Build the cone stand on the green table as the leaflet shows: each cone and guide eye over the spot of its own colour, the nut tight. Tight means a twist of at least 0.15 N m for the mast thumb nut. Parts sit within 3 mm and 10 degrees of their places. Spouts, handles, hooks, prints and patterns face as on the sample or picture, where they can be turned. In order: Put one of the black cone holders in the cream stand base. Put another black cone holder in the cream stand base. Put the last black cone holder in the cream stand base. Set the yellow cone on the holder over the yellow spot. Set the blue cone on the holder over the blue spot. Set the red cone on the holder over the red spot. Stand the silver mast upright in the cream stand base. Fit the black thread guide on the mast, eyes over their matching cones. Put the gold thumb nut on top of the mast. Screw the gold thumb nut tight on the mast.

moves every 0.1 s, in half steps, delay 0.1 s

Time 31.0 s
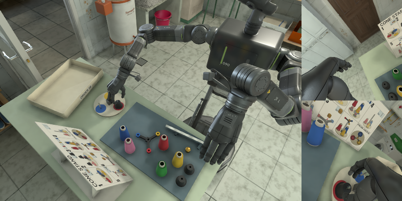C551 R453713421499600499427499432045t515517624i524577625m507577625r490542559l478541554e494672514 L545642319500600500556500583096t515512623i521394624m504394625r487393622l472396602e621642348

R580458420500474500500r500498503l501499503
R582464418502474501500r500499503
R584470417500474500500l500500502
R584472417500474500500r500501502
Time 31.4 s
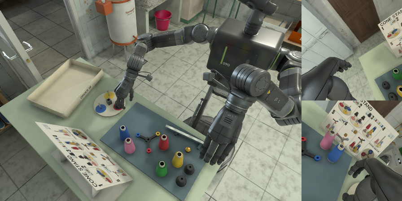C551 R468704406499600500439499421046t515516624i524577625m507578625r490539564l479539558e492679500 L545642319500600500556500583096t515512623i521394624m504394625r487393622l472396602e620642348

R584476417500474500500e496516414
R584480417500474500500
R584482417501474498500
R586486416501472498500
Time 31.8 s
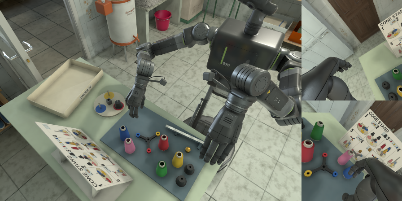C551 R484700389499600500455499411046t515516624i524577625m507578625r490540565l478539559e491683483 L545642319500600500556500583096t515512623i521394624m504394625r487393622l472396602e620642348

R586488416500472500500
R586492416498472499500
R586492416498474499500
R586496416500474500500
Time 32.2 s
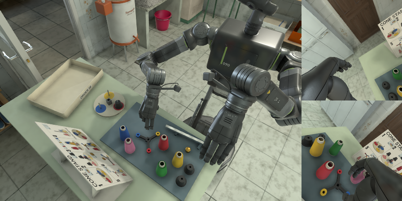C551 R501698372499600500473500404046t515516624i524577625m507578625r490540565l478539559e494685464 L545642319500600500556500583096t515512623i521394624m504394625r487393622l472396602e620642348

R584500417499474502500
R586504416500474500500
R586508416498474499500
R584514417498474499500
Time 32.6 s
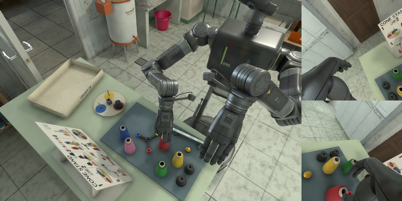C551 R517698354499600501491500400046t515516624i524577625m507578625r490540565l478539559e501685446 L545642319500600500556500583096t515512623i521394624m504394625r487393622l472396602e620642348

R582524418497474500500
R579534421500474500500
R571552430500476500500r500500501
R560568442498480499500
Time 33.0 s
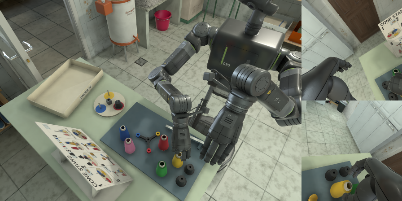C551 R534703338500600501509501400046t515516624i524577625m507578625r490540565l478539559e511684431 L546642319500600500556500583096t515512623i521394624m504394625r487393622l472396602e620642348

R536574466497488500500
R516566487
R503542500
hold
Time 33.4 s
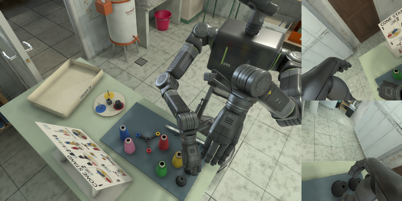C551 R542717329500600500519500402046t515516624i524577625m507578625r490540566l478539559e519688426 L546642318500600500556500583096t515512623i521394624m504394625r487393622l472396602e620642348

hold
hold
hold
hold
R499498504
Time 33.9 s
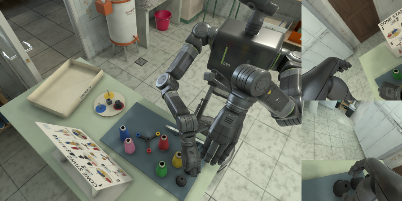C551 R542719329500600500519500402046t515516624i524577625m507578625r490540566l478539559e519690426 L546642319500600500556500583096t515512623i521394624m504394625r487393622l472396602e620642348

R498498503
hold
hold
hold
R502512504
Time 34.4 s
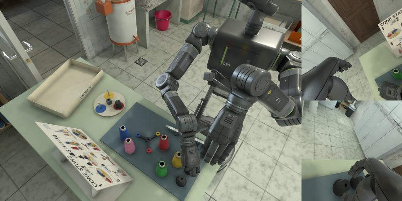C551 R542719329500600500519500402046t515516624i524577625m507578625r490540566l478539559e519690427 L546642319500600500556500583096t515512623i521394624m504394625r487393622l472396602e620642348

R502528504
R502536504
R502530501
R502522501
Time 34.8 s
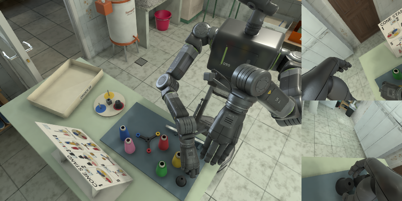C551 R542725329500600500519500402046t515516624i524577625m507578625r490540566l478539559e520692427 L546642319500600500556500583096t515512623i521394624m504394625r487393622l472396602e620642348

R500514503
R500504503500500500500
hold
hold
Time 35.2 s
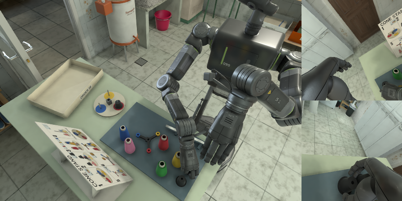C551 R542728329500600500519500402046t515516624i524577625m507578625r490540566l478539559e521693428 L546642319500600500556500583096t515512623i521394624m504394625r487393622l472396602e620642348

hold
Rt500505500i500495500m500495500
hold
Ri500495500m500495500
Rt500503500i500495500m500495500
Rt500503500i500495500m500495500
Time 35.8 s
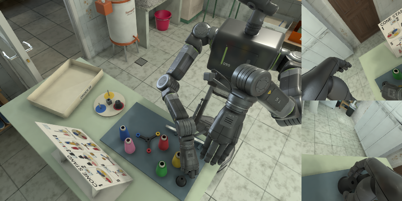C551 R542728329500600500519500402036t515521624i524571625m507572625r490540566l478539559e521693428 L546642319500600500556500583096t515512623i521394624m504394625r487393622l472396602e620642348

Rt500503500i500495500m500495500
Rt500504500i500495500m500495500
R502496501t500499500i499500500m500494500
R502484501t500504499i499498499m500498499e493488495
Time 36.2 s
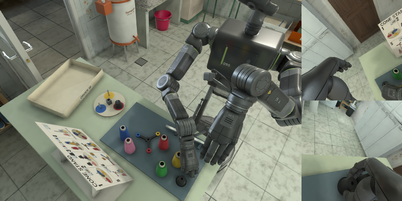C551 R542727329500600500519500402030t515522624i524567626m507567626r490540566l478539559e521693428 L546642319500600500556500583096t515512623i521394624m504394625r487393622l472396602e620642348

R500464503t501513497i499494498m499496497r500500498l501500498
R499434502t501517496i499492498m499495497r500500497
R500412503l501500497
R499394504t501515497m500494498r500500497
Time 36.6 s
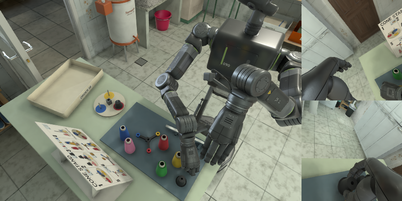C551 R542719329500600500519500402028t515524624i524567625m506566625r490540564l479539558e519690427 L546642319500600500556500583096t515512623i521394624m504394625r487393622l472396602e620642348

R490390510i499492498r500500497l500500497
R465404529500502500500m500493498r500500497
R438430550500506500500
R417452567501508498500t501516496i499491497r500500497l500501498
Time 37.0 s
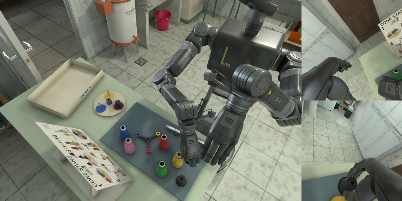C551 R538699333500600500518500402028t515524624i524567625m506566625r491540561l479539555e515681425 L546642318500600500556500583096t515512623i521394624m504394625r487393622l472396602e620642348

R410464569501508498500t501519495i499490497m500492497
R409476571500508500500t502521494i499489497m500491496r499501498l500501498
R411482572502508501500r499501498l500501498
R411486572502506501500i498489497e454494570
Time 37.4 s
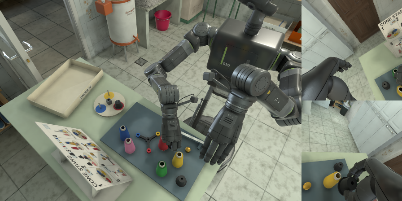C551 R522693345500600500513500401027t515524624i524566625m506566625r490540558l479540553e504680437 L545642319500600500556500583096t515512623i521394624m504394625r487393622l472396602e620642348

R408488572500506500500
R408490572500508500500m500491497r500502499l500501499
R411492572500508500500
R411496572503508500500
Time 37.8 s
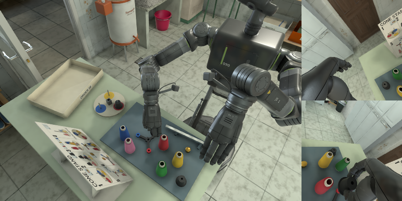C551 R501691361500600500507500400027t515524624i524566625m506566625r490542556l478542551e496680451 L545642319500600500556500583096t515512623i521394624m504394625r487393622l472396602e620642348

R409498571502508501500
R409500571502508501500
R409500571500508500500
R412502570500508500500
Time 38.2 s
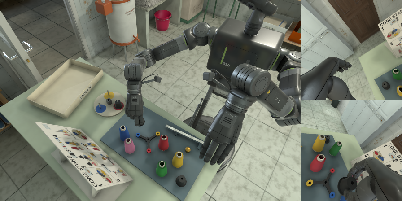C551 R482691375500600500501500400027t515524624i524566625m507566625r490542556l478542551e491679465 L545642319500600500556500583096t515512623i521394624m504394625r487393622l472396602e620642348

R412504570500508500500
R412506570502508501500
R412508570502508501500
R411510572500508500500
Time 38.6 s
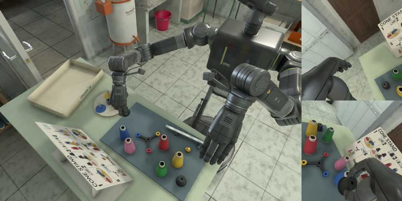C551 R466693388500600500496500400027t515524624i524566625m507566625r490542556l478542551e489677477 L545642319500600500556500583096t515512623i521394624m504394625r487393622l472396602e620642348

R411512572500508500500
R412516570500508500500
R413518569500508503500
R413524569500508503500
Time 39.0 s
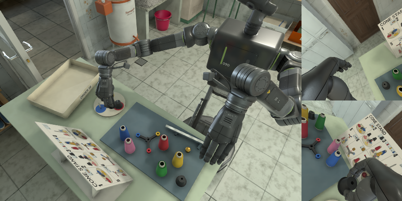C551 R447695402501600500491500400027t515524624i524566625m507566625r490542556l478542551e488676484 L545642319500600500556500583096t515512623i521394624m504394625r487393622l472396602e620642348

R414530567500508503500
R419542563500506500500
R429552556500506500500
R455554537
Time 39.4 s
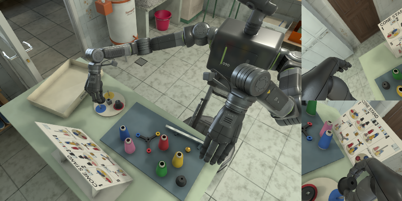C551 R427704417500600500486500401027t515524624i524566625m507566625r490542556l478542551e488674486 L545642319500600500556500583096t515512623i521394624m504394625r487393622l472396602e621642348

R480548518
R498530506
R503510502
hold
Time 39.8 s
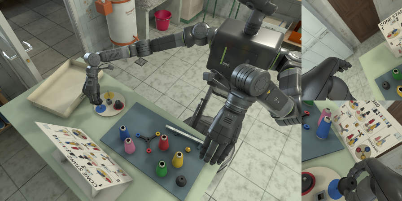C551 R423713420500600500484500401027t515524624i524566625m507566625r490542556l478542551e488676485 L545642319500600500556500583096t515512623i521394624m504394625r487393622l472396602e621642348

hold
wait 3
R506494499
hold
R506496499
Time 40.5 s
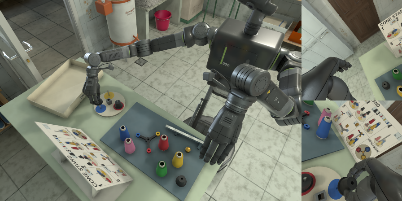C551 R423713420500600500484500401027t515524624i524566625m507566625r490542556l478542551e488676485 L545642319500600500556500583096t515512623i521394624m504394625r487393622l472396602e621642348

hold
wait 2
R502502501498500496500
R500510500497500493500
R501520498
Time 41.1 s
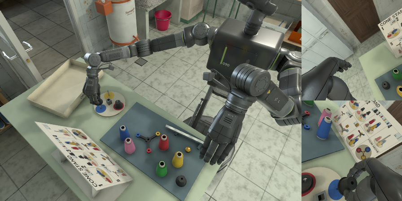C551 R423713420501600500484500401027t515524624i524566625m507566625r490542556l478542551e488676485 L545642319500600500556500583096t515512623i521394624m504394625r487393622l472396602e621642348

R503528500
R503540502500500500500
R504548501
R504548501t503520495i498488497r500501500
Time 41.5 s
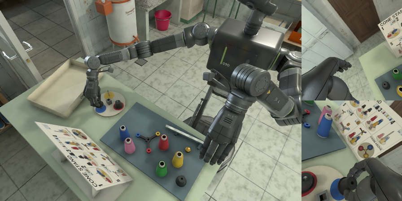C551 R423719420503600499484500401027t515524624i524566625m507566625r490542556l478542551e489678483 L545642319500600500556500583096t515512623i521394624m504394625r487393622l472396602e621642348

R504538501
R503520502
hold
R503498500
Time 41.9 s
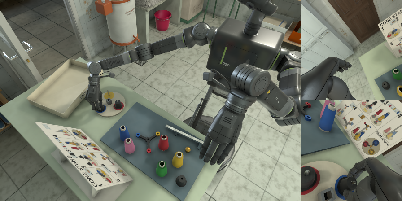C551 R423727420503600499484500401027t516524624i524566625m507566625r490543556l478542551e490681482 L545642319500600500556500583096t515512623i521394624m504394625r487393622l472396602e621642348

hold
hold
Rt501511498i499494499m500496499
Rt499500500i500499500m500499500
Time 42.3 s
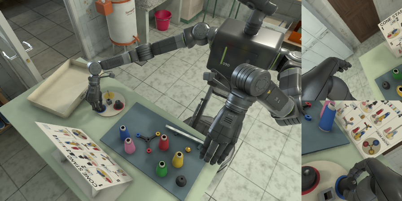C551 R423727420503600499484499401027t516524624i524566625m507566625r490543556l478542551e490681482 L545642319500600500556500583096t515512623i521394624m504394625r487393622l472396602e621642348

Rt500499500i500501500m500501500
R503492502t500499500i500502500m500502500e496492502
R503466502t500499500i500503500m500503500
R507436497t500498500i500503500m500503500
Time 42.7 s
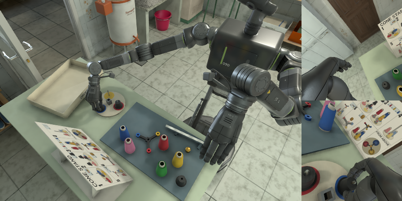C551 R423727420503600499484500401031t515522624i524568626m507567625r490543556l478542551e490680482 L545642319500600500556500583096t515512623i521394624m504394625r487393622l472396602e620642348

R524414480t500493500i500509500m500509500r500498503l500499503
R547412460t500495500r500497504
R568424440r500498506l501498506
R579440428r500500504l500499503
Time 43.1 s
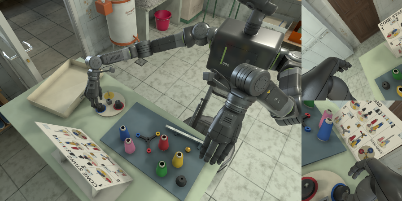C551 R427713416503600499484499401044t515517624i524576626m507575626r490541559l478541553e489677485 L545642319500600500556500583096t515512623i521394624m504394625r487393622l472396602e621642348

R585454423500500500500r500500503l501498503
R584460422r500500502l501499503
R588466420500500500500r500500502
R588470420r500500502e501502464
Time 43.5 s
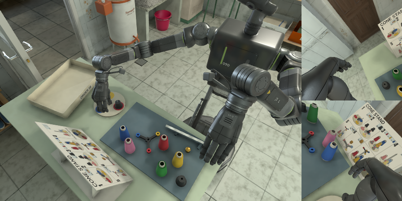C551 R443703401503600499484500401047t515516624i524578626m507577626r490540563l479539557e489678483 L545642319500600500556500583096t515512623i521394624m504394625r487393622l472396602e620642348

R589474418r500500502l500500501
R588476420
R589478418499500502500
R590482416
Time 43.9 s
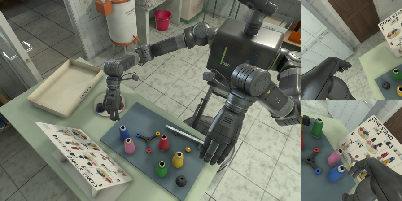C551 R460698385503600500484500401047t515516624i524578626m507577626r490540566l479539559e489679475 L545642319500600500556500583096t515512623i521394624m504394625r487393622l472396602e620642348

R589486418
R592488418
R589490418
R592492418502500501500
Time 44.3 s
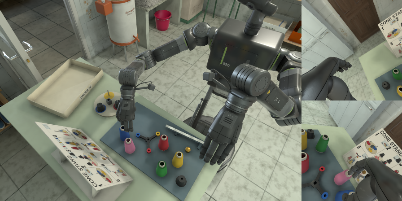C551 R475696370502600499484500401047t515516624i524578626m507577626r490540566l479539559e492680462 L545642319500600500556500583096t515512623i521394624m504394625r487393622l472396602e620642348

R589496418
R590498416
R589504418499500502500
R590508419
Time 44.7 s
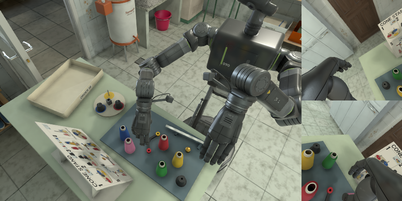C551 R493695353502600500484501401047t515516624i524578626m507577626r490540566l479539559e498680446 L545642319500600500556500583096t515512623i521394624m504394625r487393622l472396602e620642348

R590514419
R588518420e554490430
R588526420
R583536423499500502500
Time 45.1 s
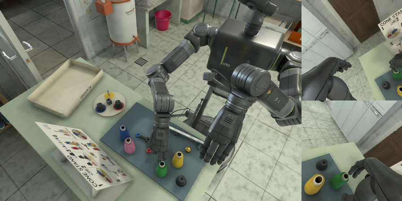C551 R512698334501600500484500401047t515516624i524578626m507577626r490540566l479539559e508679431 L545642319500600500556500583096t515512623i521394624m504394625r487393622l472396602e620642348

R578554430
R567566439499500502500
R549576458
R529572476
